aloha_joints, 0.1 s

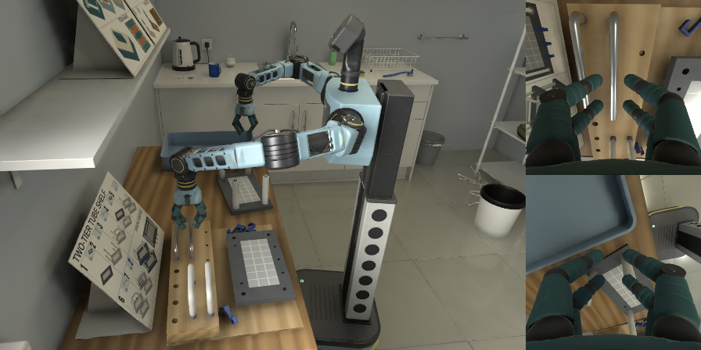R joints 105 61 -105 112 -84 85 59, 445 -252 200, 0 0 -100, -98 18 0, 22, tips 18 -19 131, 19 19 131, -19 19 131, -19 -19 131. L joints 103 50 -121 76 -76 71 -143, 547 345 129, 0 0 -100, -97 -25 0, 24, tips 19 20 131, 19 -20 131, -19 -21 131, -19 21 131. Torso joints 722. Base. Camera 247 1302 859, 6 -87 -49, -100 -9 2
[1.798, 0.865, -2.119, 1.333, -1.331, 1.244, -2.496, 0.22, 0.019, 0.020, 0.131, 0.019, -0.020, 0.131, -0.019, -0.021, 0.131, -0.019, 0.021, 0.131, 1.831, 1.071, -1.838, 1.951, -1.473, 1.488, 1.038, 0.19, 0.018, -0.019, 0.131, 0.019, 0.019, 0.131, -0.019, 0.019, 0.131, -0.019, -0.019, 0.131, 0.722, 0.000, 0.000, 0.000]

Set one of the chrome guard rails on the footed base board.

[1.780, 0.851, -2.151, 1.317, -1.318, 1.200, -2.496, 0.15, 0.019, 0.014, 0.131, 0.019, -0.016, 0.131, -0.019, -0.017, 0.131, -0.019, 0.016, 0.131, 1.832, 1.071, -1.838, 1.951, -1.472, 1.488, 1.038, 0.20, 0.018, -0.019, 0.131, 0.019, 0.019, 0.131, -0.019, 0.019, 0.131, -0.019, -0.019, 0.131, 0.722, 0.000, 0.000, 0.000]
